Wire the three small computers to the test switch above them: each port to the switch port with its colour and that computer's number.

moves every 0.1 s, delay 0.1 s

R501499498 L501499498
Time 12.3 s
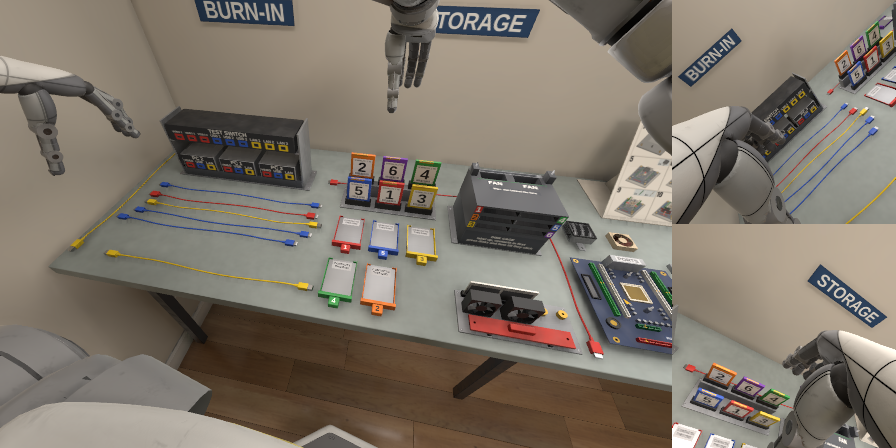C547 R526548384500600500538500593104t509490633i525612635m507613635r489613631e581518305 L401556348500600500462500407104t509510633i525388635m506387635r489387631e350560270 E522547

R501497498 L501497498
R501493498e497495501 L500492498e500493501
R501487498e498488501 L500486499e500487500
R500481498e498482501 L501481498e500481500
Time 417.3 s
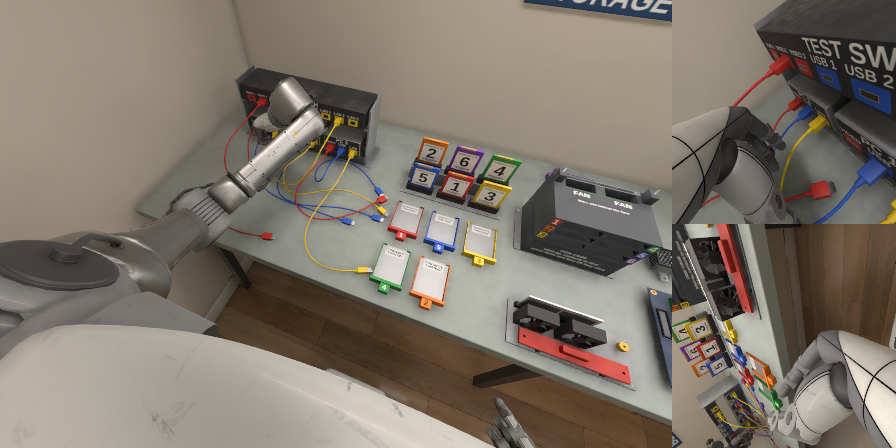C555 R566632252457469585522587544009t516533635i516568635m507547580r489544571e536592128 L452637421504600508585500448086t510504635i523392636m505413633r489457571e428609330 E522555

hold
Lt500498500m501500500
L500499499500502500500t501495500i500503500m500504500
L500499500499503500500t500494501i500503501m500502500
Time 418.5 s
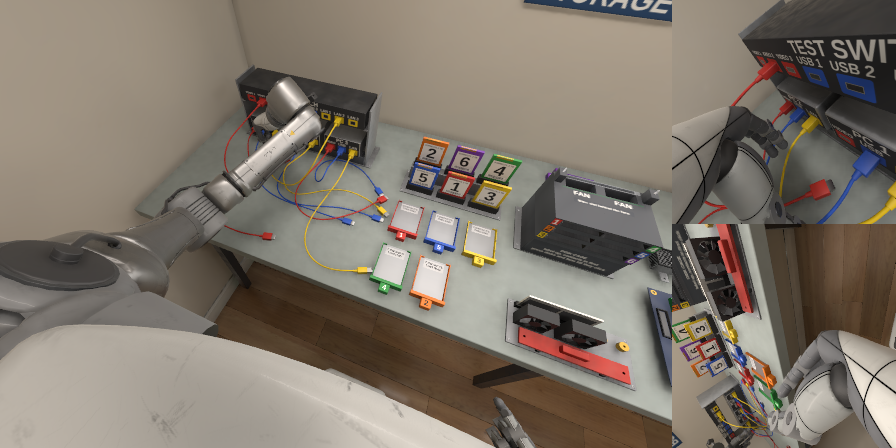C555 R566632252457469585522587544009t516533635i516568635m507547580r489544571e536592128 L452636422503600504578500438082t511497634i525398636m507401635r489457571e426608331 E522555

L499499500500504501500t501496500i500504500m500505500
L500499500499504501500t501496500i500504500m500504500
L500499500499503500500t501495500i500504500m500505500
L500501500t501496500i500504500m500504500
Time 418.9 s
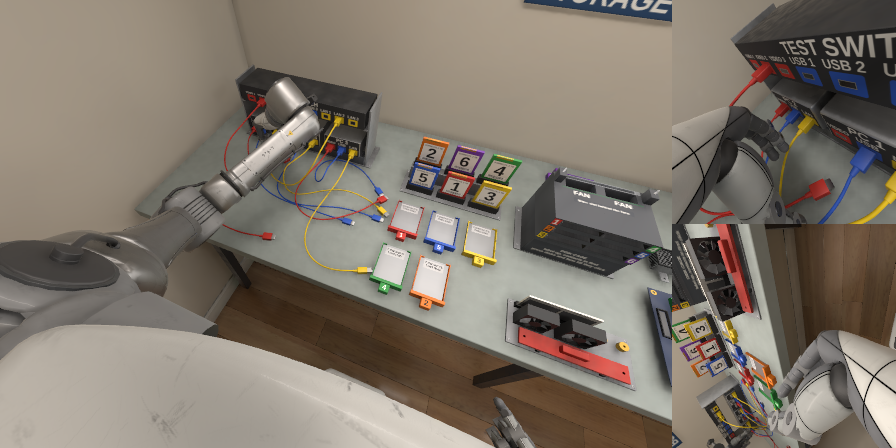C555 R566632252457468585522587544009t516533635i516568635m507547580r489544571e536592128 L452637423503600503574500433071t512492634i525404636m507406635r489457571e424607331 E522555

L500503500t501496500i500504500m500505500
L501504500t501496500i500505500m500504500
L500504500t501496500i500504500m500505500
L500504499t501496500i500505500m500504500
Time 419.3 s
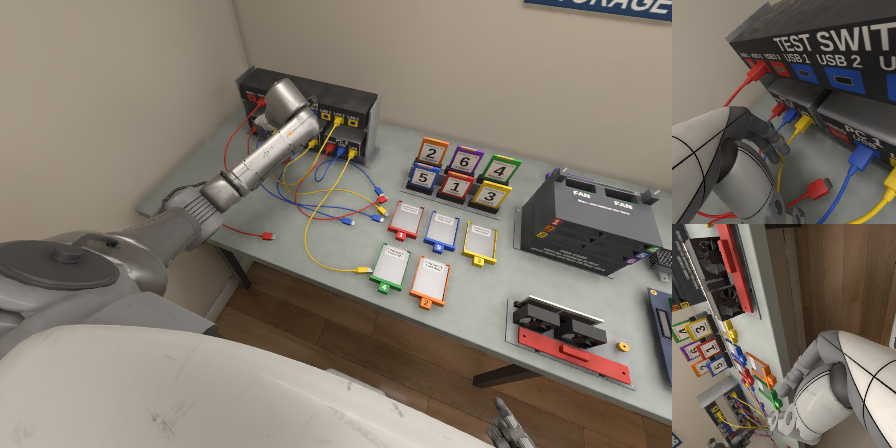C555 R566632252457469585522587544009t516533635i516568635m507547580r489544571e536592128 L452638423503600503573500432061t512487634i525409636m507412635r489457571e424607330 E522555

L500504499t501496500i500505500m500505500
L500505499t501496500i500505500m500504500
L500505499t501497500i500505500m500505500
L500504499t501496500i500505500m500504500
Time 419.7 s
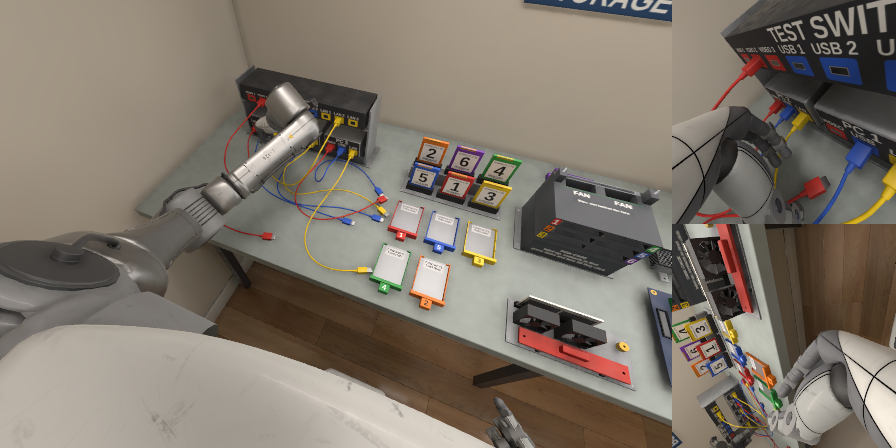C555 R566632252457469585522587544009t516533635i516568635m507547580r489544571e536592128 L452640423503600503573500432050t513482634i525415636m507418635r489457571e425608330 E522555

L500504499i500505500m500505500
L500504499t501496500i500505500m500504500
L500504499i500505500m500505500
L500504499t500497500i500506500m500504500
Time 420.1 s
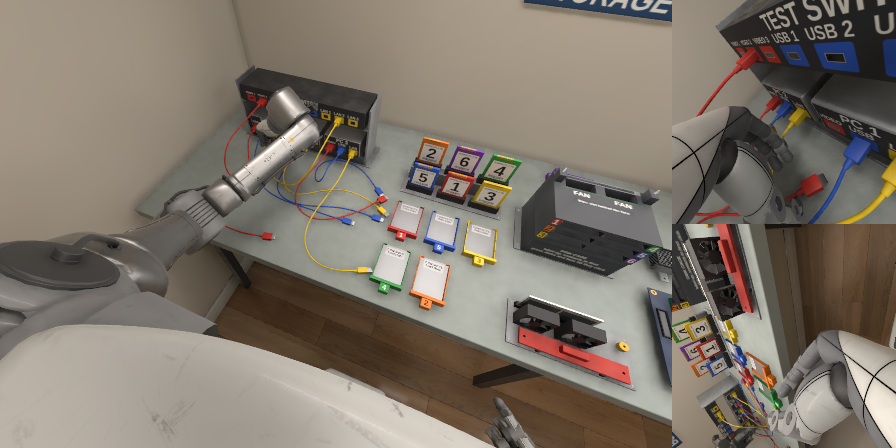C555 R566632252457469585522587544009t516533635i516568635m507547580r489544571e536592128 L452643423503600503573500432040t514478634i525421636m507423635r489457571e425609329 E522555

L501504499t500497501i500505500m500503500
L501504499t501497501
L500503499t501496500
Lt501493498i500503499m500503499r500500499
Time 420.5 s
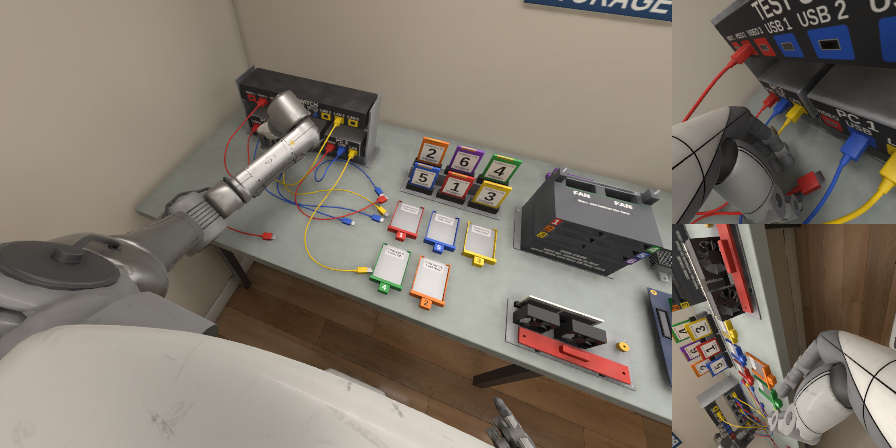C555 R566632252457469585522587544009t516533635i516568635m507547580r489544571e536592128 L452645423503600503573500432031t514475635i525428636m507428635r489457571e425609329 E522555

Lt500497500i501500500m500501500r500499500
Li500499500m500499500r500500501
Lr500500501
L501502499501500502500m500499500
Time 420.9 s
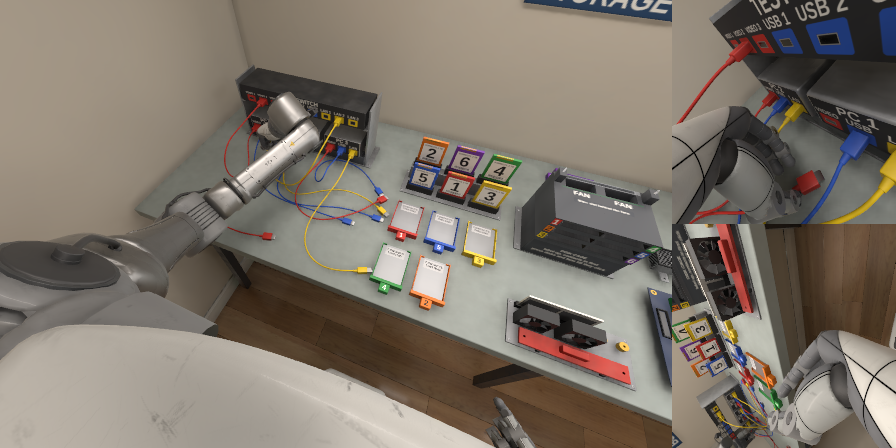C555 R566632252457469585522587544009t516533635i516568635m507547580r489544571e536592128 L452646423503600503573500432026t515471634i526428635m507428635r489456572e425610329 E522555

L503507499502500504500
L504511500502500504500
L503511500
L501508499
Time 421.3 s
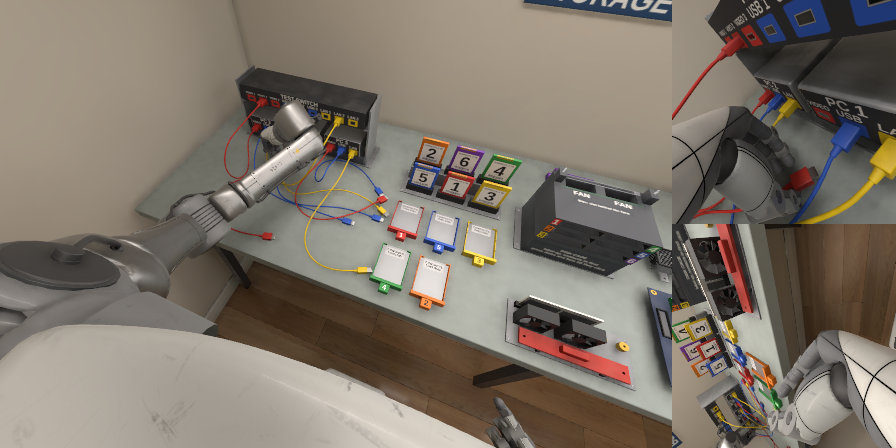C555 R566632252457469585522587544009t516533635i516568635m507547580r489544571e536592128 L453650424498600505573504432027t515471635i525428635m507428635r489457572e427610328 E522555

L500505499e498500500
L500503499
hold
hold
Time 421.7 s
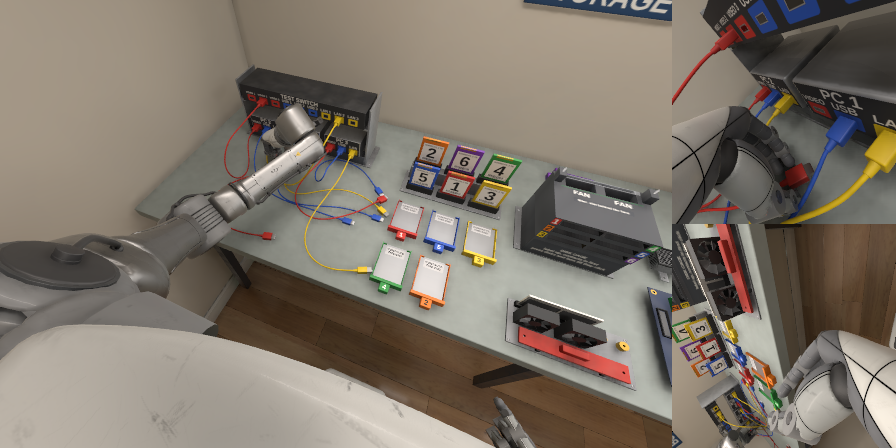C555 R566632252457468585522587544009t516533635i516568635m507547580r489544571e536592128 L454651424498600505573505432027t515470634i525428635m507428635r489457572e427611329 E522555

Lt500499500
Lt501496500i500504500m500503500
Lt501495500i500505500m500505500
Lt501494500i500505500
Lt501494500i500505500m500505500
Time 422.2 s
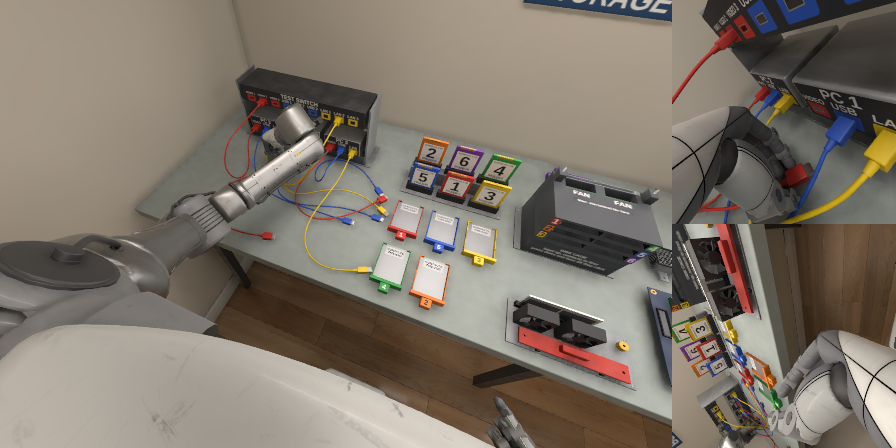C555 R566632252457468585522587544009t516533635i516568635m507547580r489544571e536592129 L454651424499600505573504432022t515469635i525431635m507431635r489457572e427611329 E522555

Lt501493499i500505500m500505500
Lt501493499i500505500m500505500
Lt501497499i500500499m500505500
Li500500499m500505500
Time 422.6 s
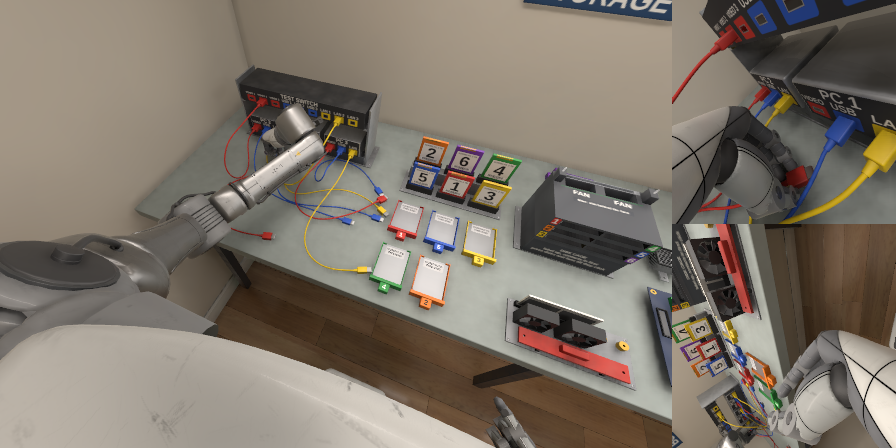C555 R566632252457468585522587544009t516533635i516568635m507547580r489544571e536592129 L454651424499600505573504432015t516467635i526435636m507437635r489457572e427611329 E522555

Lm500505500
Lt501489497i499504499m500503498r500500499
Lt503475492i498511497m499509495r500500497
Lt505462484i497518494m499515491
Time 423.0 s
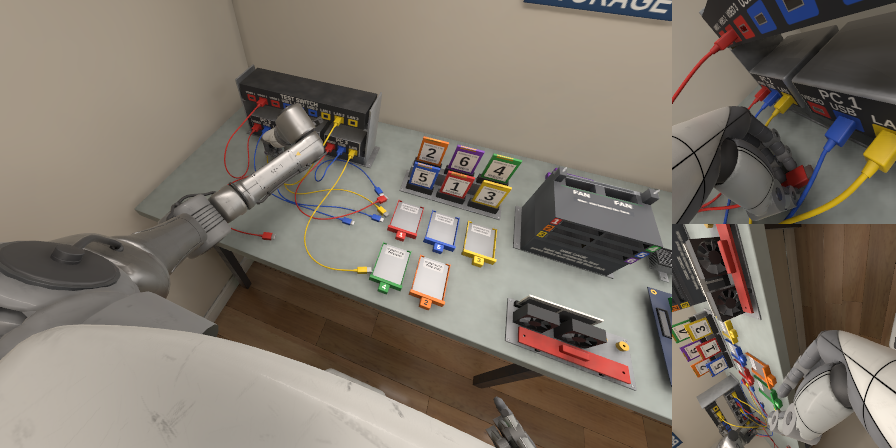C555 R566632252457468585522587544009t516533635i516568635m507547580r489544571e536592128 L454651424499600505573504432013t516467634i526435635m507440635r489456571e427610329 E522555

Lt505460481i497519492m499517490r500500497
Lt505460481i497520492r500500497
Lt505461481r500500497
Lt505461482m504514493r500500497
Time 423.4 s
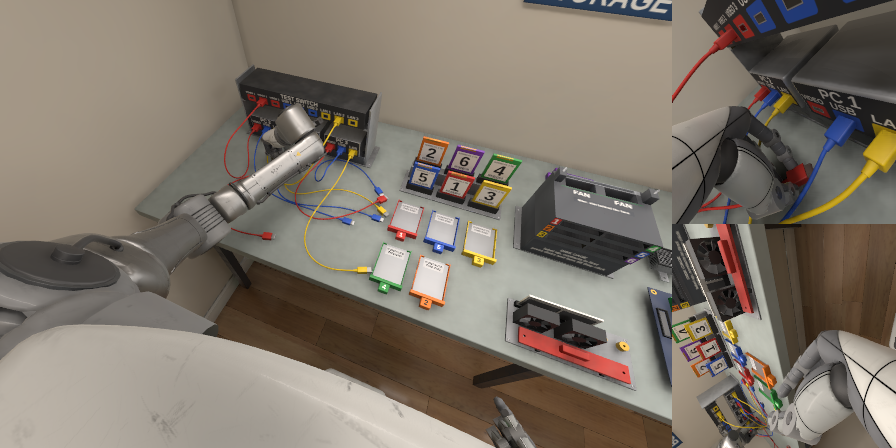C555 R566632252457468585522587544009t516533635i516568635m507547580r489544571e536592128 L454651424499600505573504432009t516464634i527435636m501443633r489456567e427611328 E522555

Lt505461482r500499497
L499500499t505461482r500499497
L500499499t505461481i495521492m504515492r500499497
Lt504466485i495518493m504512493r500500499
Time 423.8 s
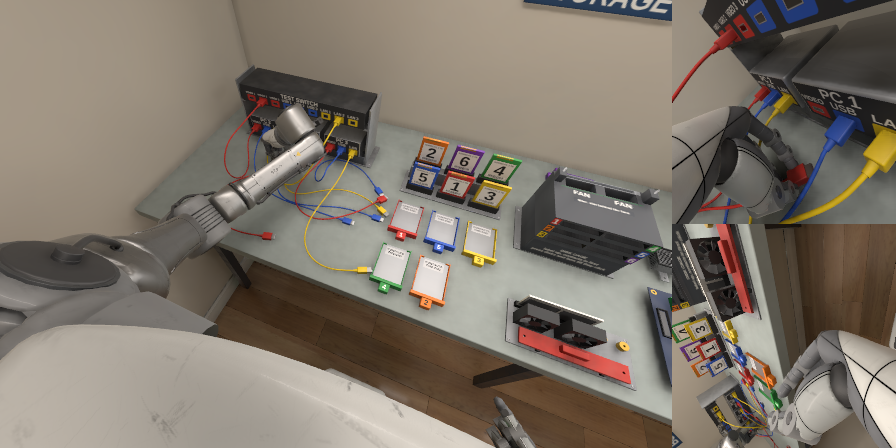C555 R566632252457468585522587544009t516533635i516568635m507547580r489544571e536592128 L454651424498600505573504432008t516463634i528434636m501443634r489455563e427611328 E522555

Lt501484494i497507497m503502497r500501504
L500499499t498511501i500494499m500484502r500501506
Lt496521503i500491500m502477505r500500507
Lt496524504i500490500r500500505
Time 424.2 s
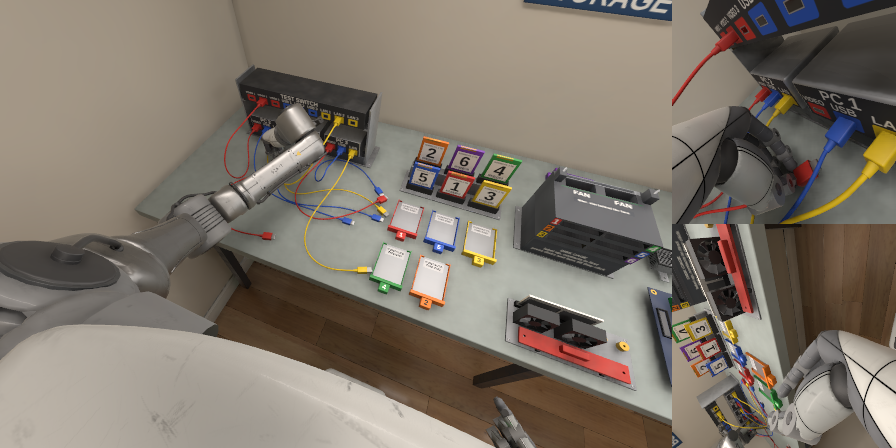C555 R566632252457468585522587544009t516533635i516568635m507547580r489544571e536592128 L454651424498600505573505432006t518457631i527433635m506437633r489456567e427610329 E522555

Lt498514502i499495501
Lt499503500
hold
L500497499t500499500
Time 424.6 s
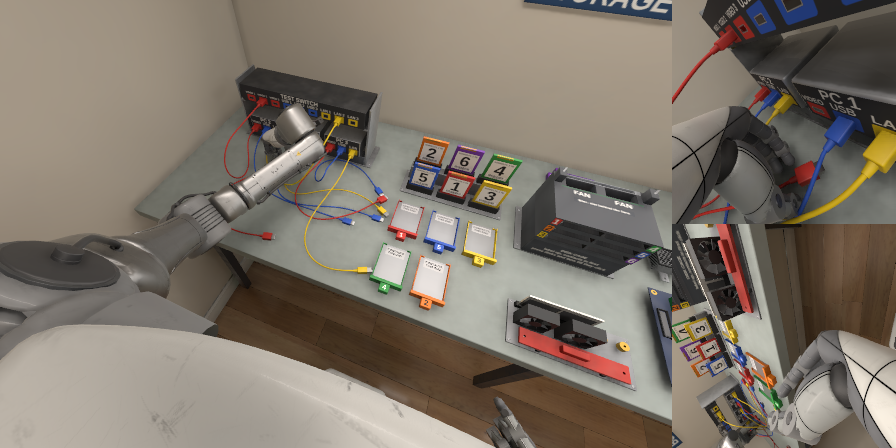C555 R566632252457468585522587544009t516533635i516568635m507547580r489544571e536592128 L454651424498600505573504432032t515474634i526426636m507426635r489456571e427610328 E522555

L500493500t500499500
L498488499500500499500
L495483496500500498500i500499500m500499500
L494479494500500497500t500501500
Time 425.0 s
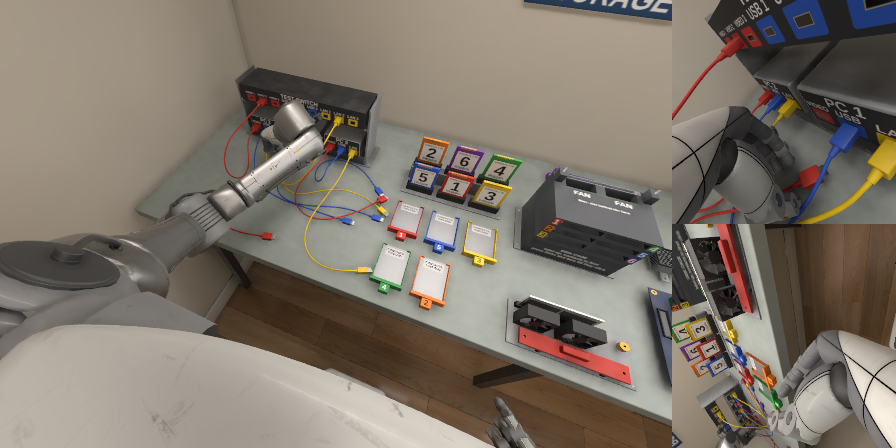C555 R566632252457468585522587544009t516533635i516568635m507547580r489544571e536592128 L453648423499600505573504432031t515473634i526426636m507426635r489456571e426610328 E522555

L495476494500500497500
L495478495500500497500t499503500i500497500m500497500
L495482495
L496489496500500499500
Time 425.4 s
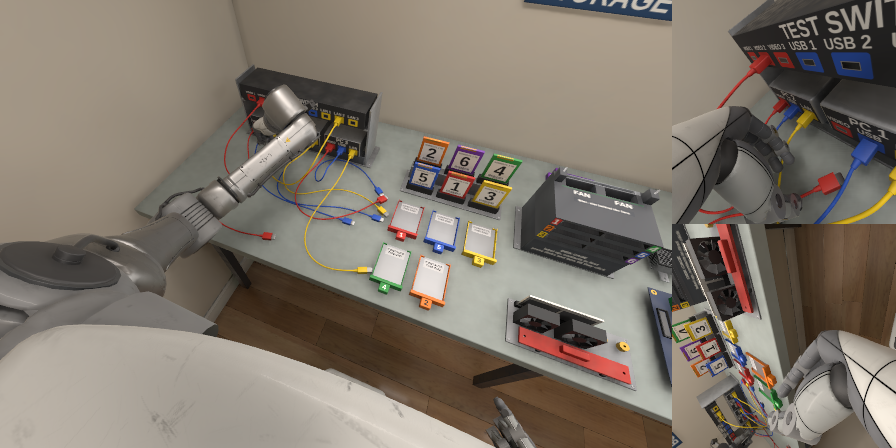C555 R566632252457468585522587544009t516533635i516568635m507547580r489544571e536592128 L451638421504600505573501432035t514475634i526424636m507424635r489456571e423609328 E522555

hold
L500498499
hold
hold
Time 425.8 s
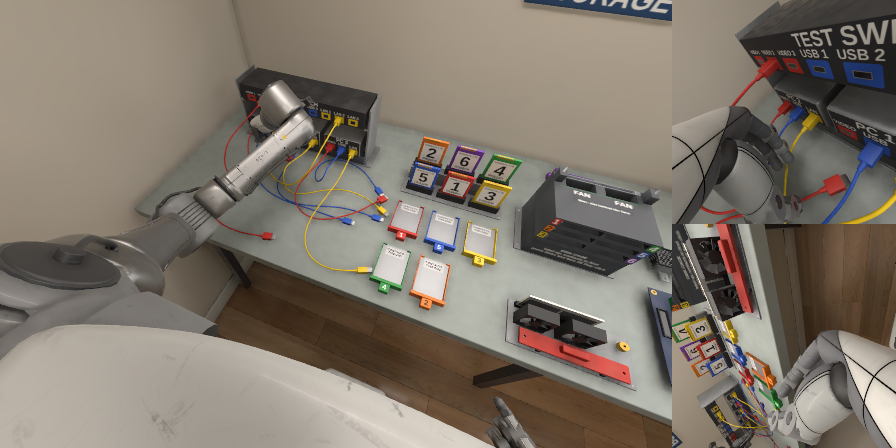C555 R566632252457469585522587544009t516533635i516568635m507547580r489544571e536592128 L450637421504600505573500432037t514476634i526423636m507422635r489456571e421609328 E522555

Lt500502500i500498500m500501499
Lt498509502i498488502m499511494
Lt496521502i495476502m498524476
Lt496528500i493471499m499528457
Lt496524497i493479496m501517456
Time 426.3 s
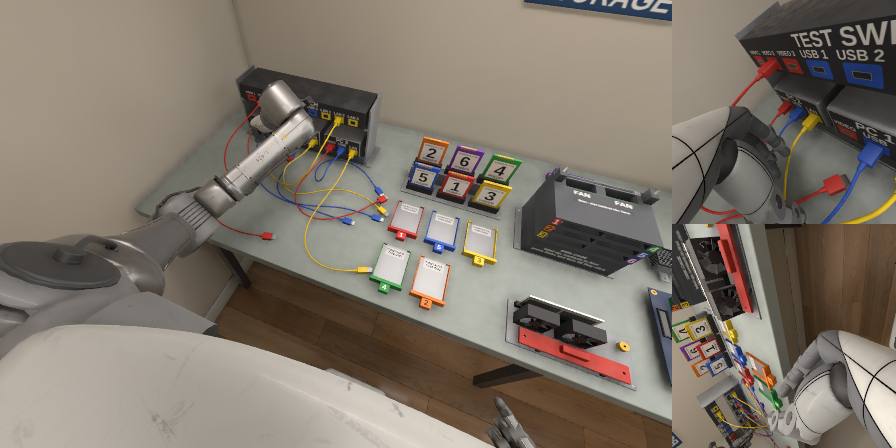C555 R566632252457469585522587544009t516533635i516568635m507547580r489544571e536592128 L450637421504600505573500432052t512491636i523403638m505442618r489456571e421609328 E522555

Li495490497
Lm501501489
Lm500500496
Lt500499501m500500498
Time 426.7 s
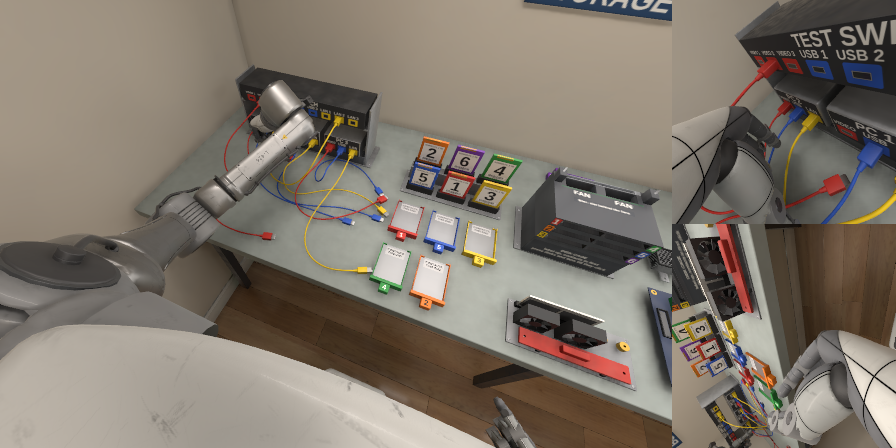C555 R566632252457469585522587544009t516533635i516568635m507547580r489544571e536592128 L450637421504600505573500432073t509510633i516388634m507453582r489456571e421609328 E522555

L501499499t501496501i500503501
L501499500501501499500t500493502i500507502
L502499501t500484503i500517504m500500497r500500498
L502499502500502500500t500501500i500503500m501500500r500500501
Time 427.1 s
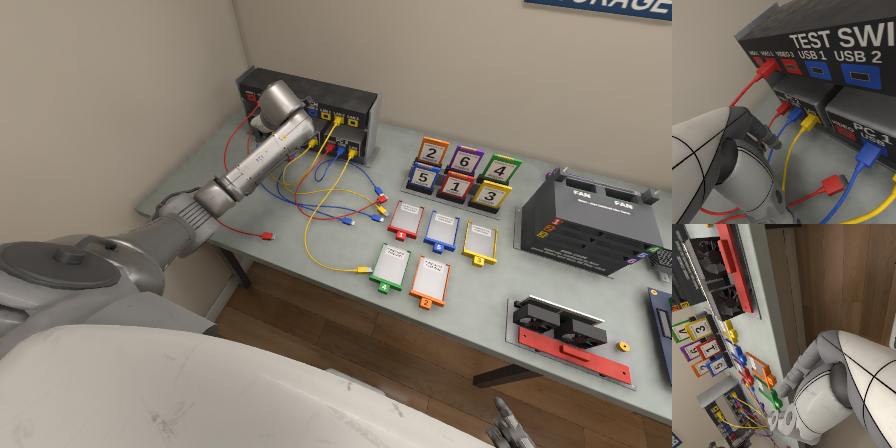C555 R566632252457469585522587544009t516533635i516568635m507547580r489544571e536592128 L451637421505600506573500432065t510505635i516393636m506453580r489456571e421609328 E522555

L502499502500502500500t500502499i500500499m500500501r500500501
L502499501501502499500t500504498i500494498
L502499501t501496499i500498498
L501499501501501499500t500498500i500500499
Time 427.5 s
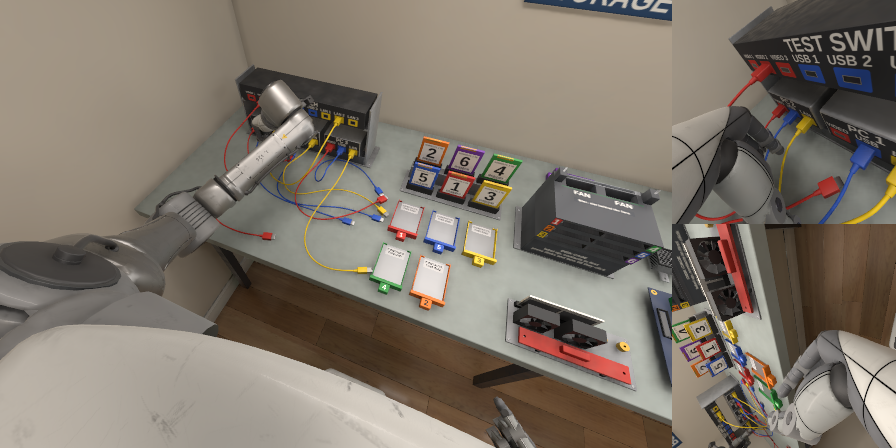C555 R566632252457469585522587544009t516533635i516568635m507547580r489544571e536592128 L452637422506600506571500430060t510503634i516400637m507453580r489456572e421609328 E522555

L502499501501502499500t500489501i500507501m500500498r500500498
L502499501t500500499i500495499m500500499r500501500e497497501
L502498502501502500500t501498499i500498498m501500500r500501500
L502498502t500498499i500500498m500500501r500500501
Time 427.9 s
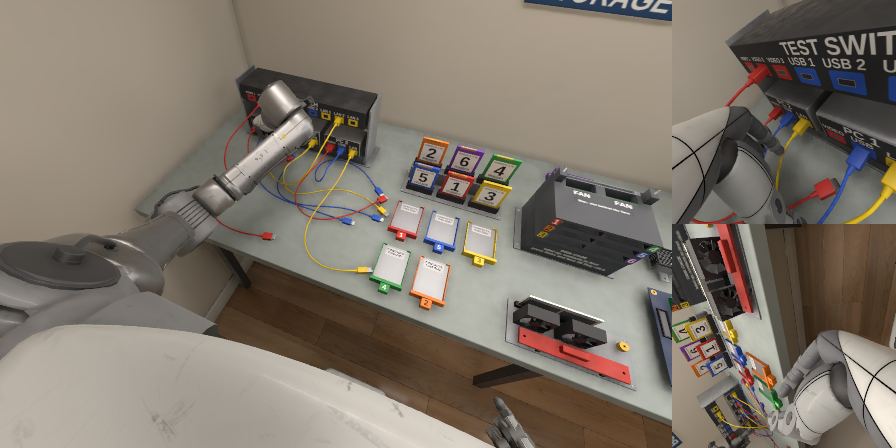C555 R566632252457469585522587544009t516533635i516568635m507547580r489544571e536592128 L453637423507600507569500428054t511497634i516399637m507453579r489457571e421609328 E522555

L502500501500501499500t501493500i500507499
L502501501t501495500i500509500
L501502501t501495500i500510500
L502503501t501496500i500506500
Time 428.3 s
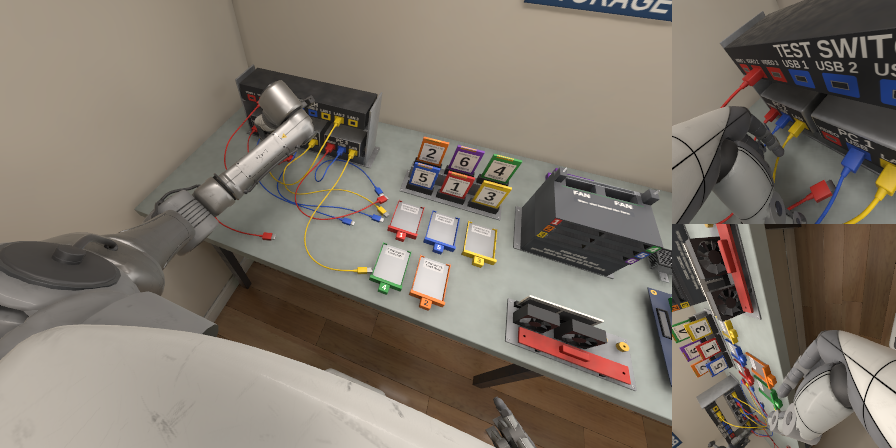C555 R566632252457469585522587544009t516533635i516568635m507547580r489544571e536592128 L453638424508599507568499427046t512492634i516407635m507453580r489457572e421608329 E522555

L502504502t501496500i500505500
L502504502t501496500i500505500
L502504501t501494500i500505500
L501504500t501492500i500505500
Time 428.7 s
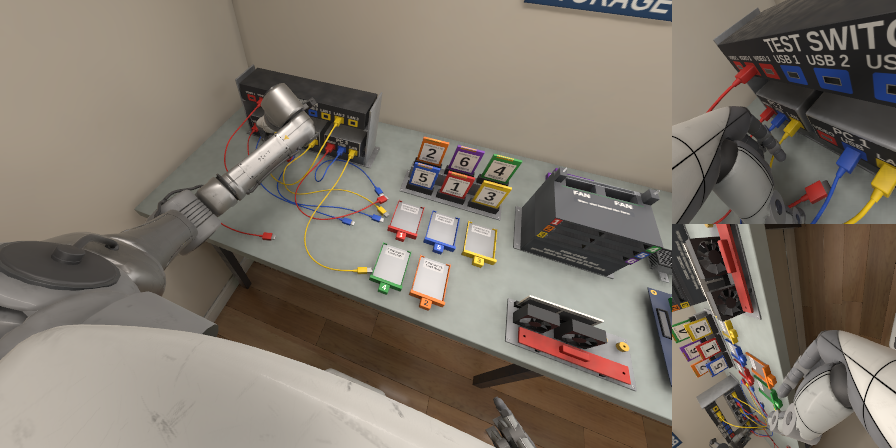C555 R566632252457469585522587544009t516533635i516568635m507547580r489544571e536592128 L454640426508599507568499427037t512487634i516414635m507453580r489457572e422608329 E522555

L500503499t502491500i500505500
L500503498i500505500
L500504499t501494500i500505500
L500504499t500499500i500505500
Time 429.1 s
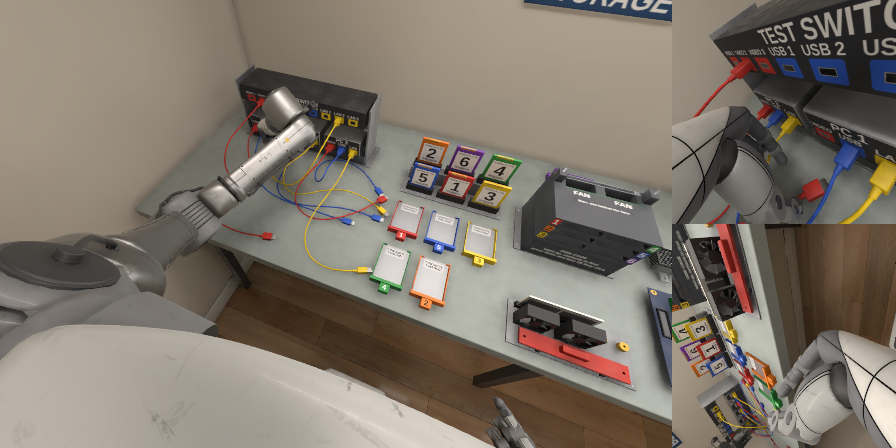C555 R566632252457469585522587544009t516533635i516568635m507547580r489544571e536592128 L454642426508599507568500427025t514477634i517420635m507453580r489457572e423609329 E522555

L500504499t500498500i499505500
L500504499t500497500i499505500
L500504499i500505500
L500504499t500497500
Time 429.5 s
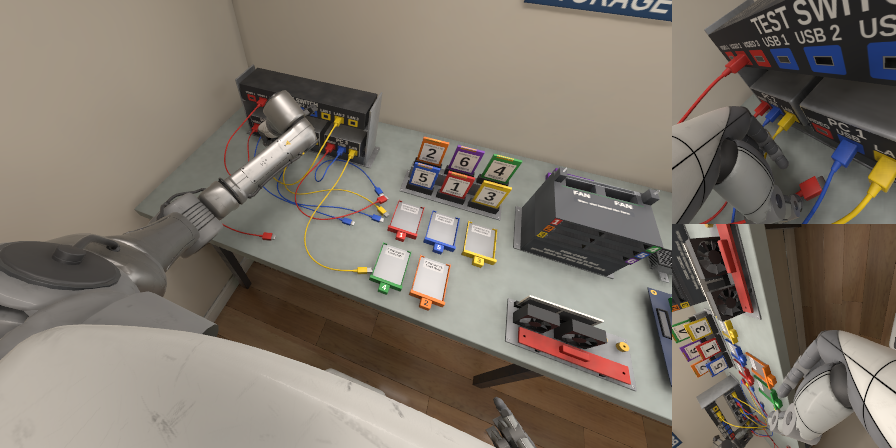C555 R566632252457469585522587544009t516533635i516568635m507547580r489544571e536592128 L454644426508599507568499427019t515474634i516426636m507453580r489457572e423609328 E522555

L500503499t500497500
Lt500496499i500506499r500500499
Lt501483496i502518495m500500497r500500497
Lt500499500i499500500m500500501r499500500
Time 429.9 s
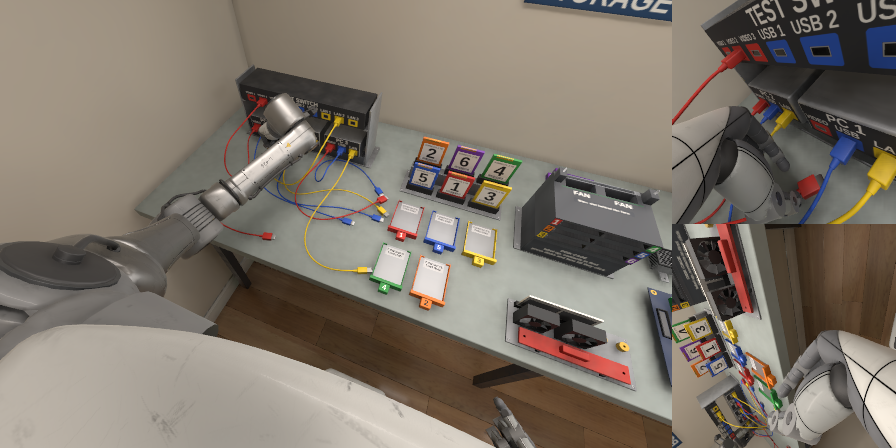C555 R566632252457469585522587544009t516533635i516568635m507547580r489544571e536592128 L454646426508599507568500427012t515470633i517431635m507453580r489457571e423610328 E522555

Li499494501m500500501r500500501
L502502498
L504508498
L505511498
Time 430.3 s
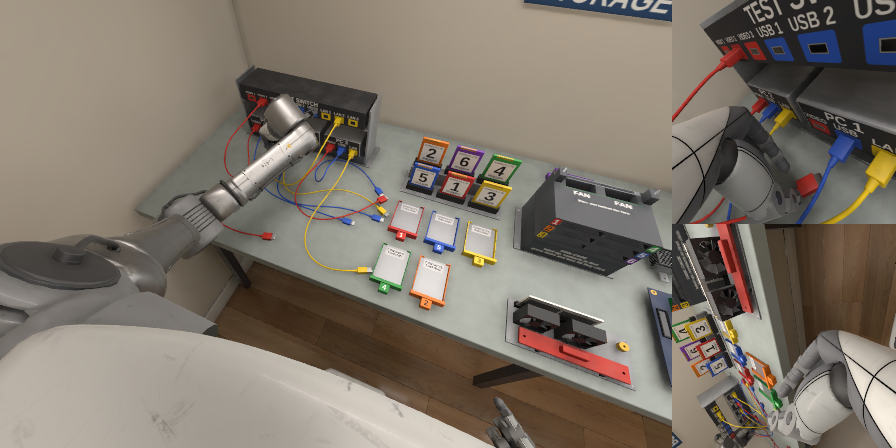C555 R566632252457469585522587544009t516533635i516568635m507547580r489544571e536592128 L455647426508599507568499427012t515470634i516430635m507453580r489457571e423610328 E522555

L504511498
L502508499
L500505499
L500502499
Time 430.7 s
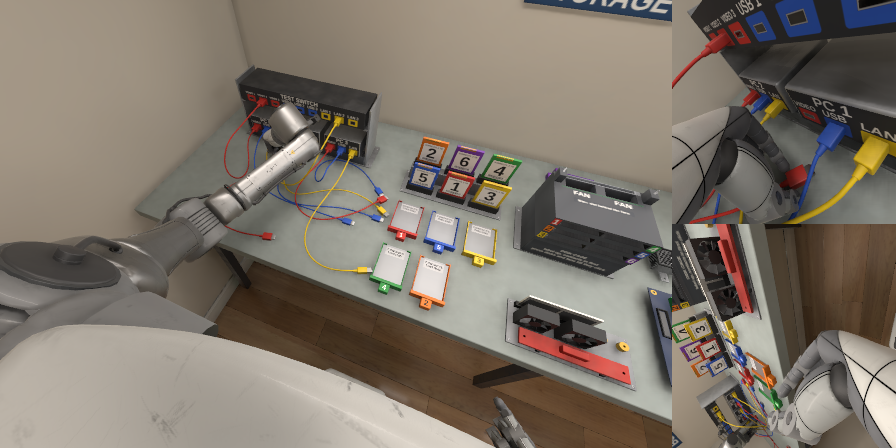C555 R566632252457469585522587544009t516533635i516568635m507547580r489544571e536592128 L456651425508599507568500427013t515470634i516430635m507453580r489457571e425611327 E522555

hold
L500500499t500499500i500501500
Lt500496500i500503500
hold
Lt500497500i500504500
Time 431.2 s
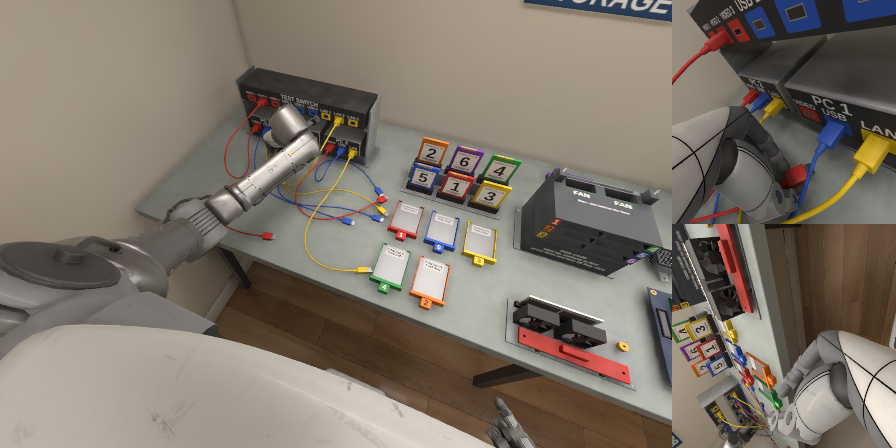C555 R566632252457468585522587544009t516533635i516568635m507547580r489544571e536592128 L456652425508599507568500427010t516468634i516430635m507453580r489457571e425612327 E522555

Lt500497500i500505500
hold
L500500499500500500500t500499501i501506500
Lt501490497i502512496m500500499r500500499
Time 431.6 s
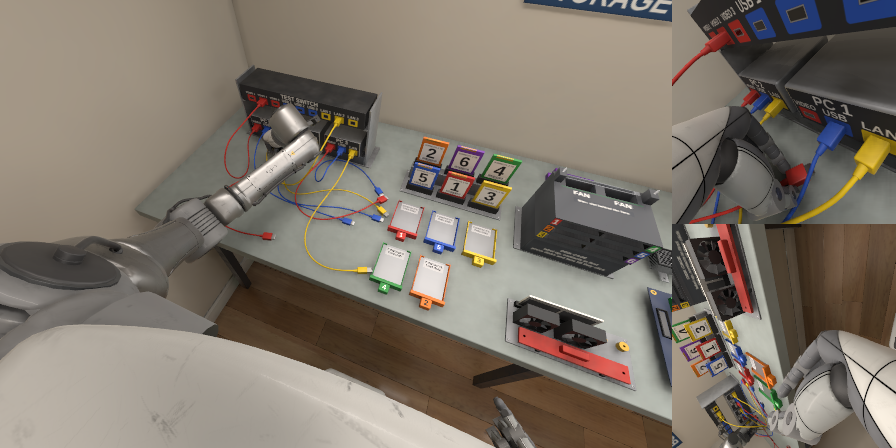C555 R566632252457468585522587544009t516533635i516568635m507547580r489544571e536592128 L456652426508599507568500427007t516466634i516432636m507453580r489457571e425612327 E522555

Lt503473490i505528488m500500497r500500497
Lt506458479i509541477m500500496
L500500499t506456478i508542476r500500497
L500500499t506457478i506542476m500500497r500500497
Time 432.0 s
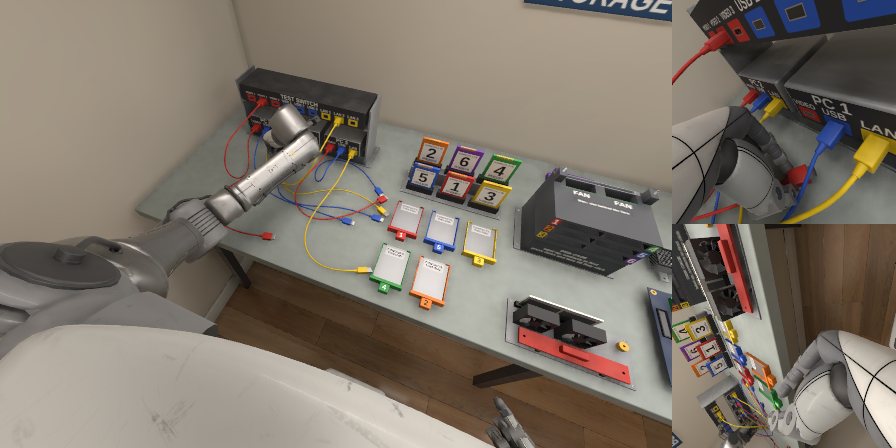C555 R566632252457468585522587544009t516533635i516568635m507547580r489544571e536592128 L456652425508599507568500427004t516464634i518435635m507453577r489457568e425612327 E522555

Lt506457478m500500497r500500497
Lt506458478i509542476m500500497r500500497
Lt506458478m500500497r500499497
L498499499500499500500t506458478m500500497r500499497
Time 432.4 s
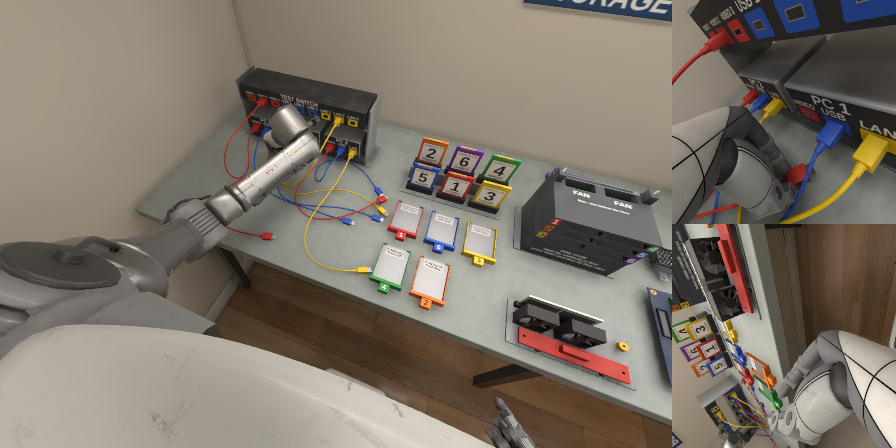C555 R566632252457468585522587544009t516533635i516568635m507547580r489544571e536592128 L456652425508599507568500427004t516464634i517435635m507453573r489456565e425612327 E522555

L493496498501493500500t506458478m500500497r500499497
L489491497502487500500t506458478m500500497r500499498
L491487496503485500500t506458478m500500497r500499498
L495485496504484499500t506458478m500499498r500499499e508499504
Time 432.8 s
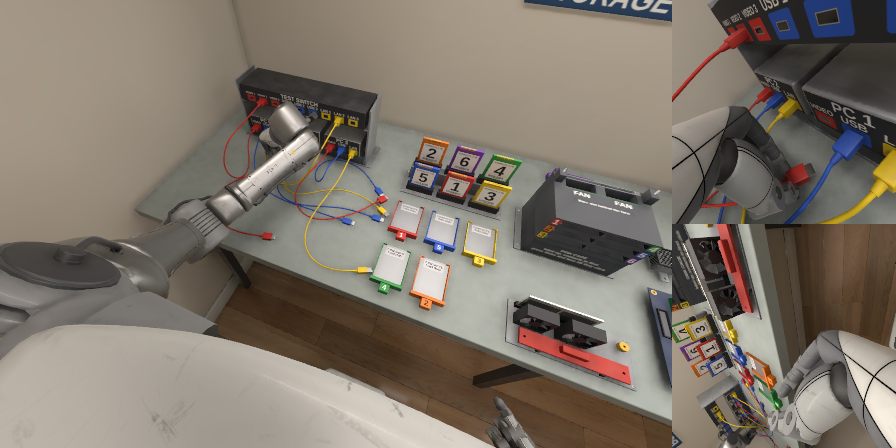C555 R566632252457469585522587544009t516533635i516568635m507547580r489544571e536592128 L453649425507599510577501437004t516464634i517434635m507453570r489455561e426612326 E522555

L499483496503483499500t506458478m500499498r500499499e512497506
L503483496502483500500t506458478e517496508
L506486497501485500500t506458478
L506489497501488500500t506458478
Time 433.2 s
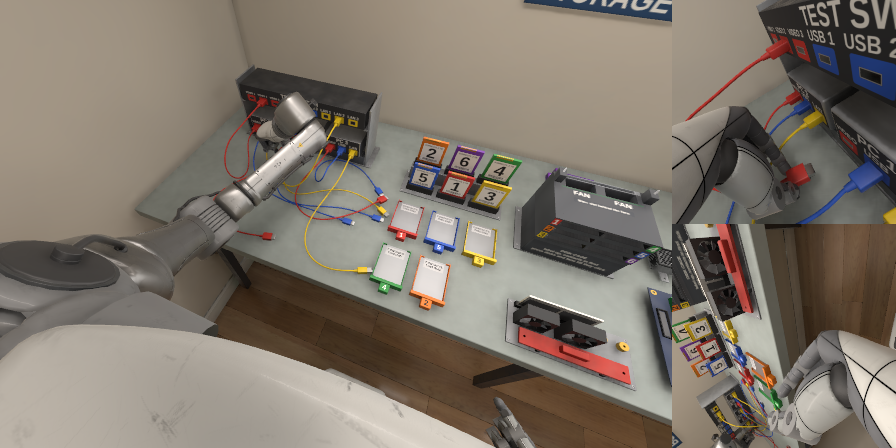C555 R566632252457469585522587544009t516533635i516568635m507547580r489544571e536592128 L453643424505599516591502458004t516464634i517434635m507452567r489454560e431611328 E522555

L504493498501493500500t506458478
Lt506458478
Lt506458478
L499499499t506458478
Lt506458478
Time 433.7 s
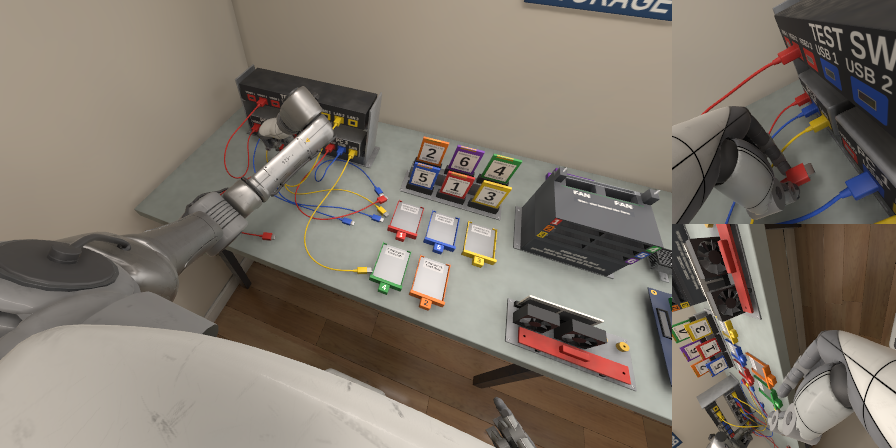C555 R566632252457468585522587544009t516533635i516568635m507547580r489544571e536592128 L454641423504598518594502466004t516464634i517434635m507452567r489454560e435611330 E522555

Lt506458478
Lt506458478
Lt506458478
L499499499t506458478
Lt506458478
Lt506458478
Lt506458478
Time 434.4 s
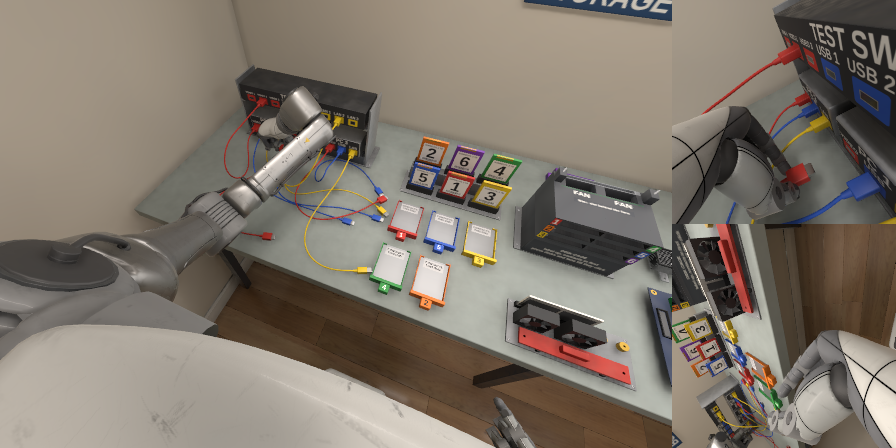C555 R566632252457468585522587544009t516533635i516568635m507547580r489544571e536592128 L454641423504598517594502466004t516464634i517434635m507452567r489454560e435611330 E522555

L502499504t506458478
L506499513t506458478
L509499518500501500500t506458478
L509499519t506458478
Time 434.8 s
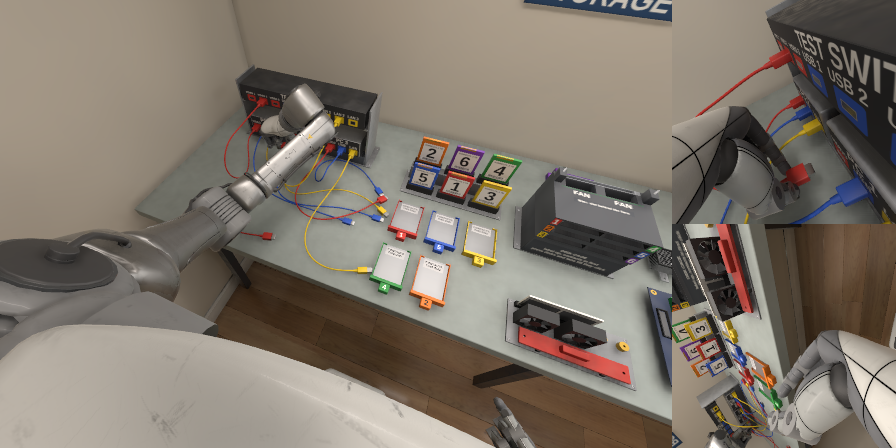C555 R566632252457469585522587544009t516533635i516568635m507547580r489544571e536592128 L456641427504598517594502466004t516464634i517434635m507452567r489454560e437609332 E522555

L507499516t506458478
L504498511t506458478
L502498506t506458478
L502498503t506458478
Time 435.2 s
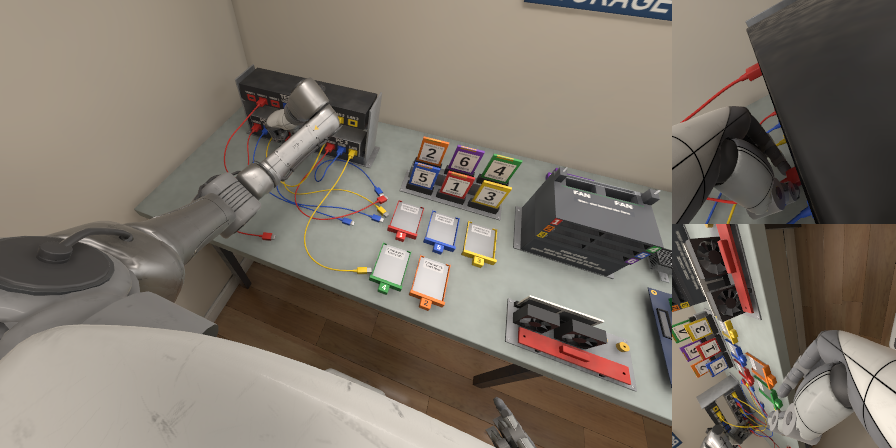C555 R566632252457468585522587544009t516533635i516568635m507547580r489544571e536592128 L458641434504598517594502465004t516464634i517434635m507452567r489454560e443604336 E522555

L502499502t506458478
L502499502t506458478
L504499506t506458478
L507500513t506458478
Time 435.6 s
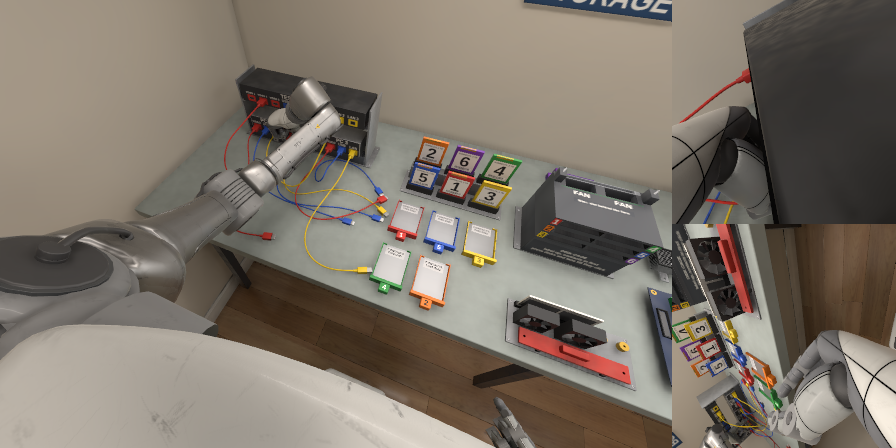C555 R566632252457468585522587544009t516533635i516568635m507547580r489544571e536592128 L459641435504598517594503465004t516464634i517434635m507452567r489454560e444603338 E522555

L507499513t506458478
L504499508t505458478
L501499501t505458478
L499498497501501500500t505458478
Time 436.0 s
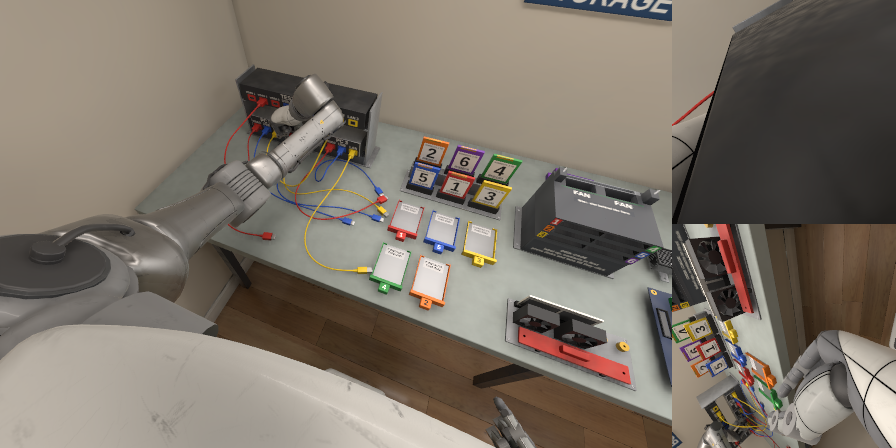C555 R566632252457468585522587544009t516533635i516568635m507547580r489544571e536592128 L460641439504599517594502465004t516463634i517434635m507452567r489454560e448599340 E522555

L499498497t505458478
Lt505459478
Lt505459478
Lt505459478
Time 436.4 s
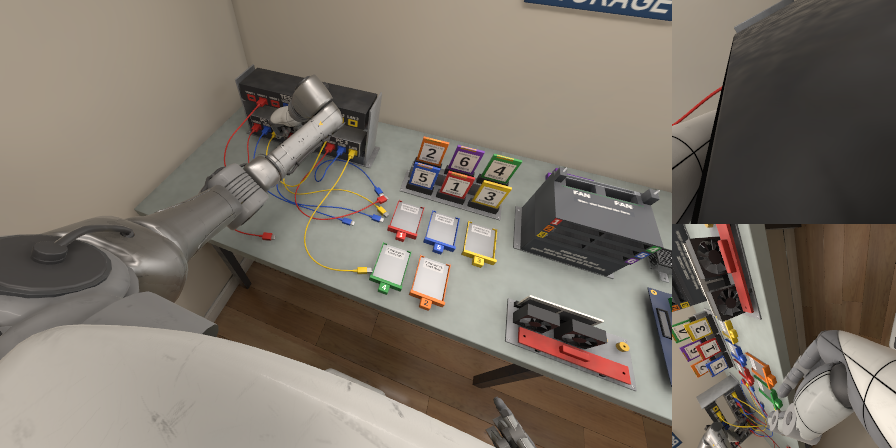C555 R566632252457469585522587544009t516533635i516568635m507547580r489544571e536592128 L460641438504598517594503465004t516463634i517434635m507452567r489454560e447600339 E522555

Lt505459479i509544475
Lt505459479
Lt505459479
Lt505459479
